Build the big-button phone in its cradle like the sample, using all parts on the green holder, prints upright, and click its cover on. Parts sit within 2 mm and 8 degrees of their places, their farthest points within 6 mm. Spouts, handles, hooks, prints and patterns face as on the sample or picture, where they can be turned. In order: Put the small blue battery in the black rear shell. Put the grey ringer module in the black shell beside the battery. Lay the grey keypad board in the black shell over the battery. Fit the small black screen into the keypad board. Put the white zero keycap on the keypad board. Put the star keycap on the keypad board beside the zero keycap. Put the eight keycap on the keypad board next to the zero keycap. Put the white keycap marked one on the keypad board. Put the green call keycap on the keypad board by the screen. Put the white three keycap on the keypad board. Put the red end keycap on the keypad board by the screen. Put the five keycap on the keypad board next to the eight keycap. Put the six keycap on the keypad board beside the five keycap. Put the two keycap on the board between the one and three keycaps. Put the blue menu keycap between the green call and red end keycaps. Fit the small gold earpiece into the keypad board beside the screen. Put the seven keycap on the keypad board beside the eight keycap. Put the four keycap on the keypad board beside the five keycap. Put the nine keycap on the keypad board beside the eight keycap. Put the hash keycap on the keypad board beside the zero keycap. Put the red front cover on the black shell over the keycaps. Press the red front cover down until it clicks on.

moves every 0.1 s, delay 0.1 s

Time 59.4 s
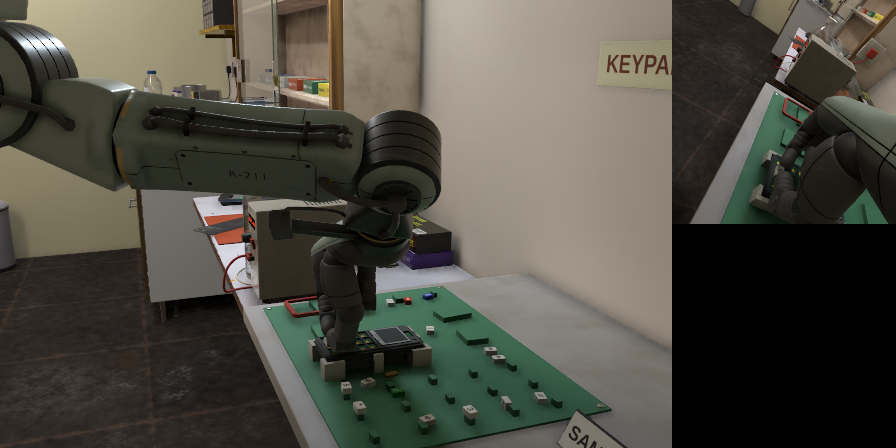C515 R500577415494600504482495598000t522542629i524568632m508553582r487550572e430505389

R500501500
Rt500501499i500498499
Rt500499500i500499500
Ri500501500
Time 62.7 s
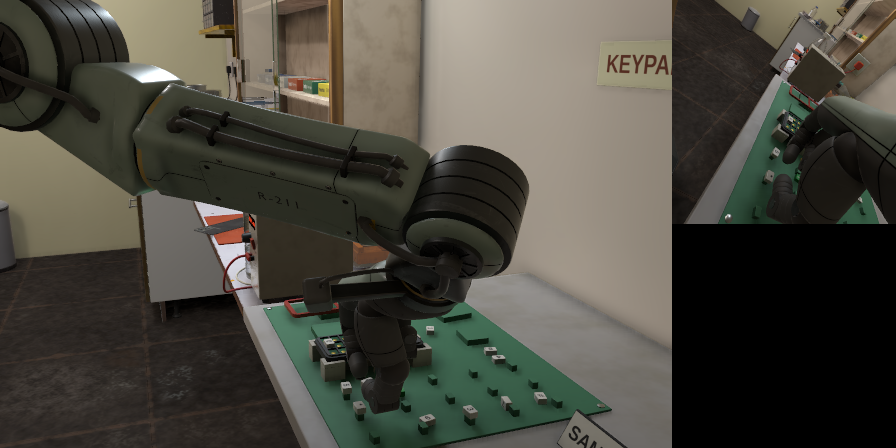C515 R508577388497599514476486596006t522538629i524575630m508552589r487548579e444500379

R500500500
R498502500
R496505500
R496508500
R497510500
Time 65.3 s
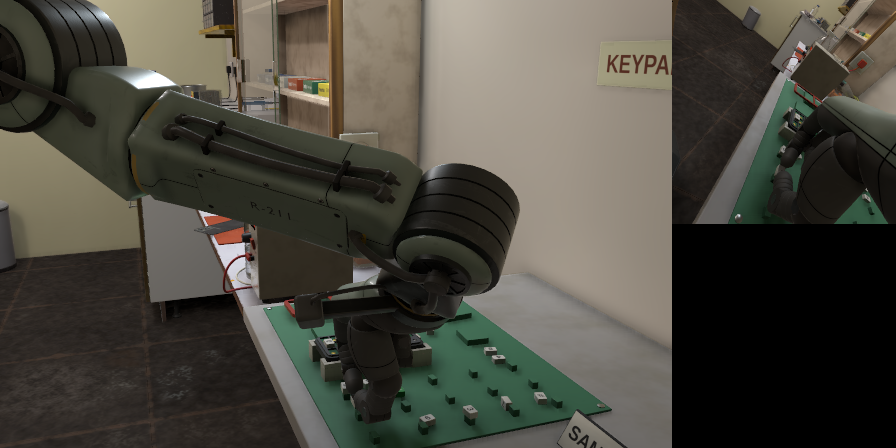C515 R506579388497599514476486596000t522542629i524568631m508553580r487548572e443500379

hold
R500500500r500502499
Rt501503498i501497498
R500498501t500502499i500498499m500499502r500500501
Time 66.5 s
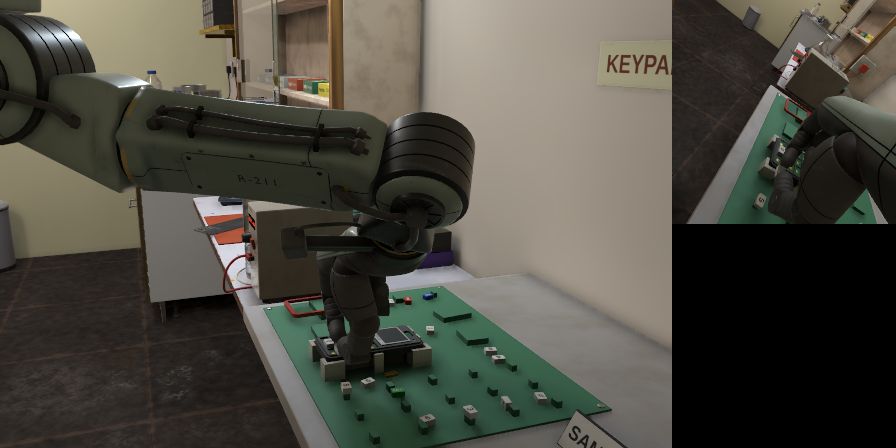C515 R502574406495599511476488596000t522542629i524568631m508553581r487550572e435503386

R492501531t501504498m500500499
R494504522i501496498r500500499
R497507511500500500500t500505498m500501498r500501498
R499507504m500501498
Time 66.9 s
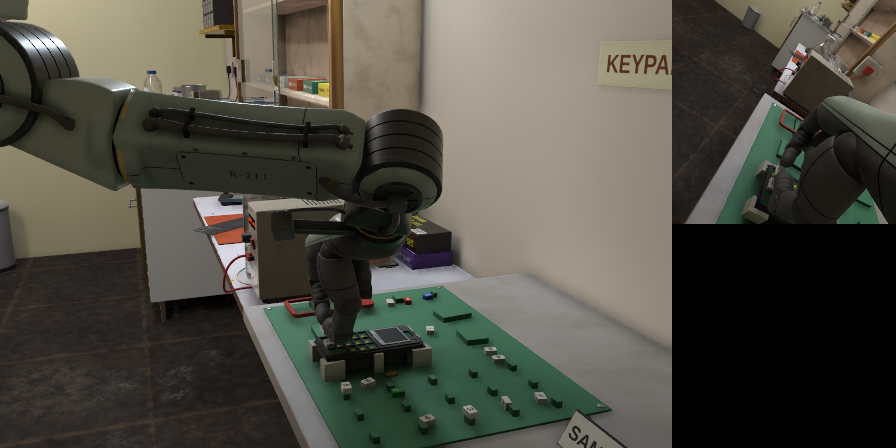C515 R498575418494599510476488596000t522542629i525569631m508553580r487550571e430505389

R500503501501500500500
Rt501504498m500500499
Rt501503499i500497499m500499501r500500501
Rm500499502r500499502
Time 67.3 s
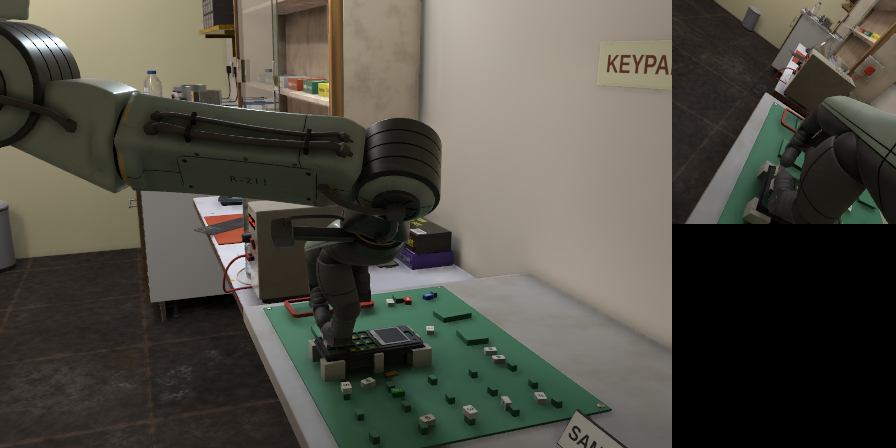C515 R498576419494599511476488596000t522542629i525569631m508554579r487551570e430505389

R501501500
R501501500499502501500t500503498m500500502
R501501500
R500501500500501501500
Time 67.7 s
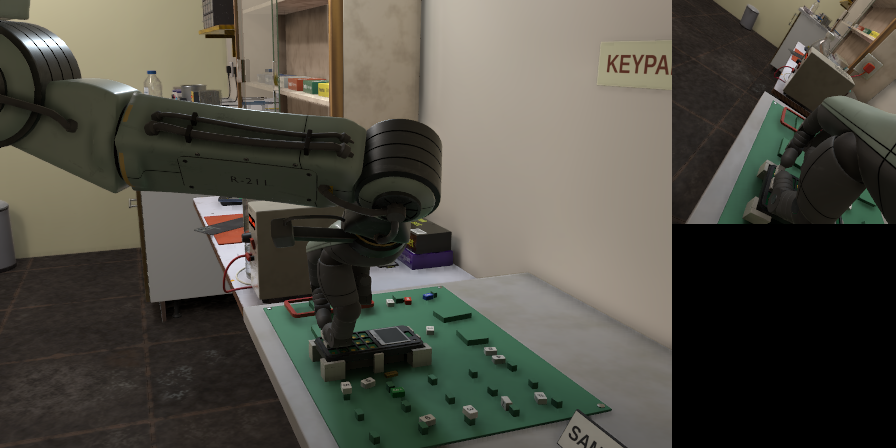C515 R498576419494599510478489597000t522542629i524569631m508553581r487550572e430505389

hold
hold
Rt500501499i500498499
Rt500500501i500499500
Rt500499500i500501500
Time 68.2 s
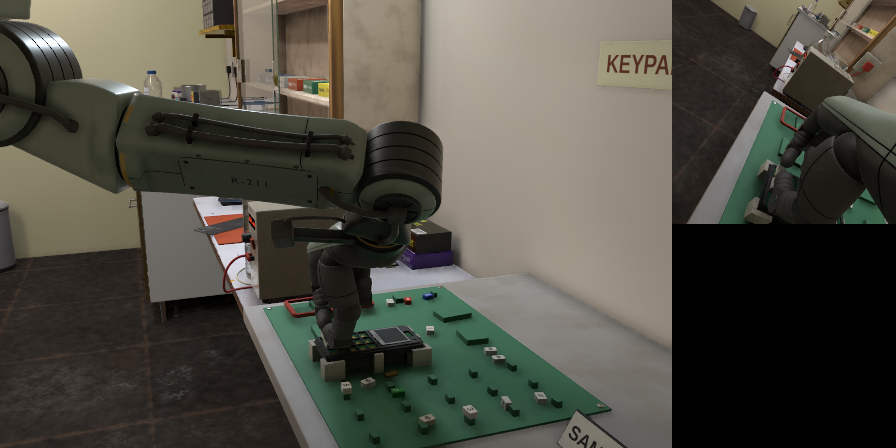C515 R498577419493599511478488597000t522542629i524569631m508553582r487550572e431504389

Rt500499500
R500501500t500498500i500502500
Rt500497500i499504500m500500502r500499502
Rt500495500i499505500
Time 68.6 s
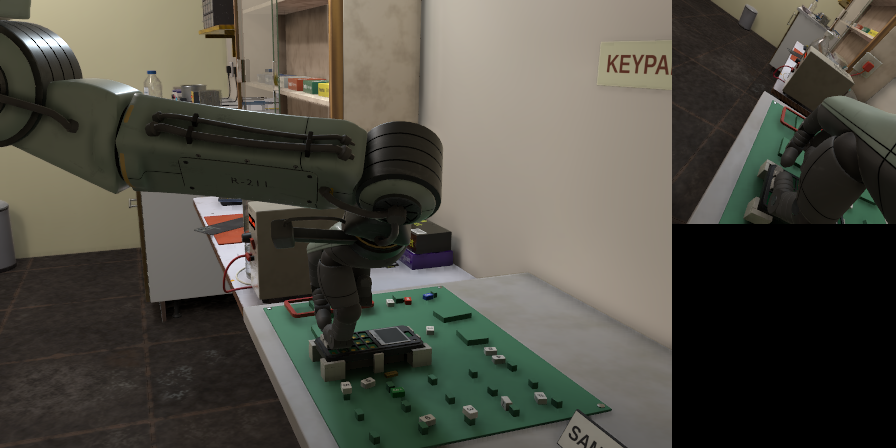C515 R498577419493599511478488597001t522541629i524570631m508553582r487550572e431504389

Rt500495500
Rt500495501
hold
R500499500
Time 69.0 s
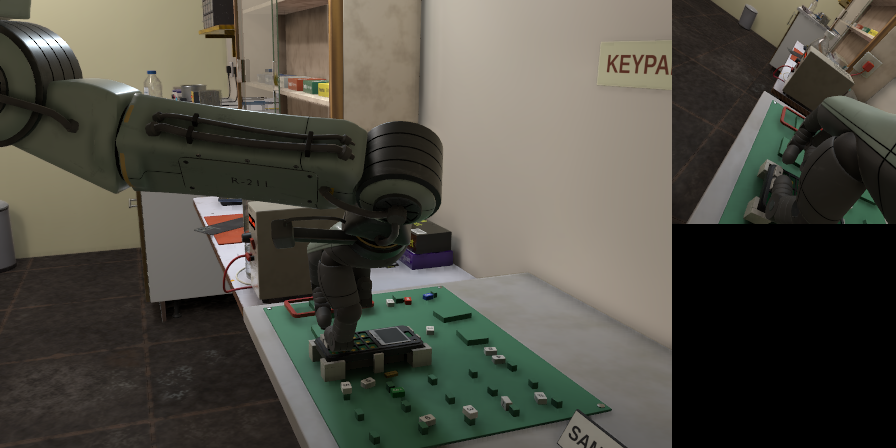C515 R498577419493599510478488597008t522537628i523575632m508553583r487549574e431504389

R500498500
R500497499
R500495499t500502500m500500502r500500502
R500495500t500503499i500500499m500500504r500500504
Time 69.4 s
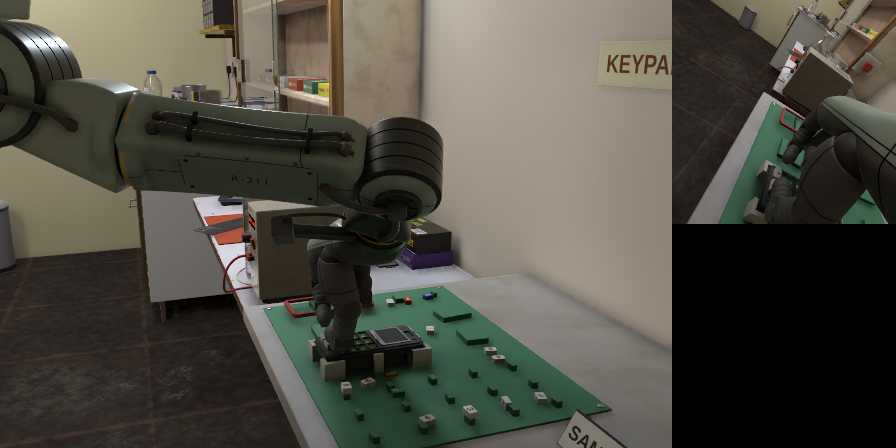C515 R498576418493599510478488597010t522535629i523575632m508553584r487549574e430505389

Rt500503499m500500504r500500504
Rr500500503
R500500500t500501500m500500502r500500502
Ri500499500
R502500500500502500500t500499500i500501500
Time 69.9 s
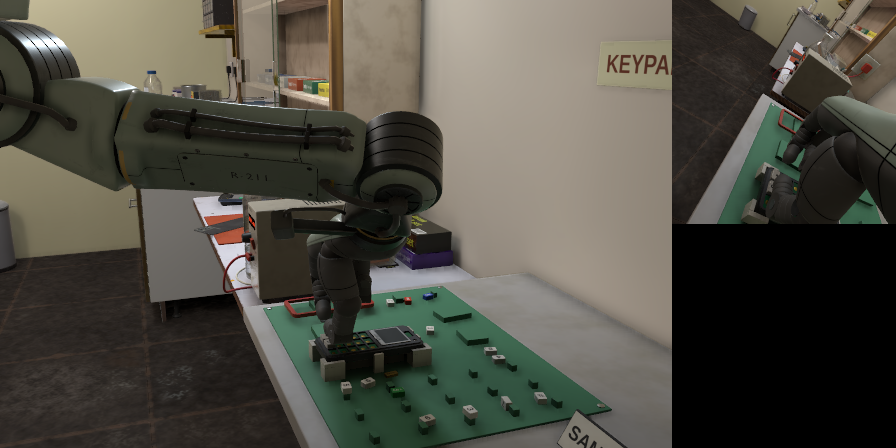C515 R498575419493599511478488597007t522538628i524575631m508552588r487549579e430505389

R506500500500506499500
R511500500499511499500
R514499500499516500500
R516499500499518500500
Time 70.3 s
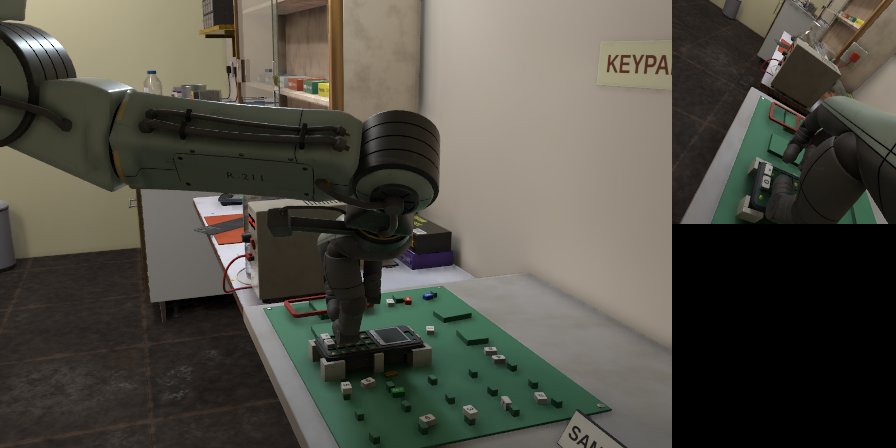C515 R502575419495599510490489599008t522537628i524576631m508553589r487549579e429505389

R517500500499518499500
R518500500499518499500
R518500500499519499500
R517500500499519499500
